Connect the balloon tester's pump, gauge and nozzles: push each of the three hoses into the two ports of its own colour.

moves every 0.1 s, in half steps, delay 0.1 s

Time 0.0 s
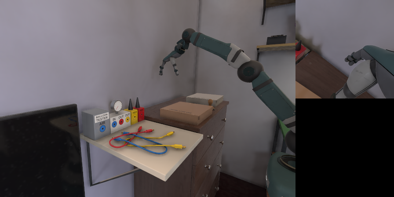C511 R532506485500600500425500566096t515488623i521606624m504606625e613502420

hold
Rm500498500
Ri498500500m500481499
Ri496500500m500456485
Ri495500500m501445462
Rm502459456
Ri498500500m502483469
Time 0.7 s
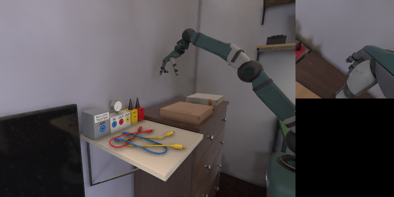C511 R532506485500600500425500566076t515488623i517605624m505553599e613502420

Rm501496487
Rm500499494
Rm500500495
R500494500e500494500
R500482500e500482500
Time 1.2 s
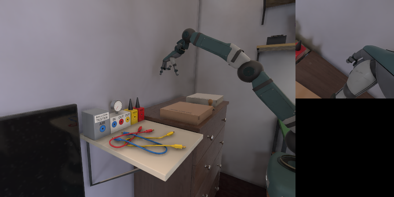C511 R532506485500600500425500566072t515488623i516605624m506544575e613502420

R500464500e497468501
R500450500e492464507
R500444500e488466510
R500450500e492464507
R500454500e496460503
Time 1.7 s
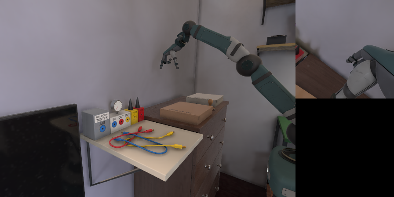C511 R532495485500600500425500566072t515488623i516605624m506544574e612496421

R500462500e506450496
R500476500e515444487
R500490500
hold
hold
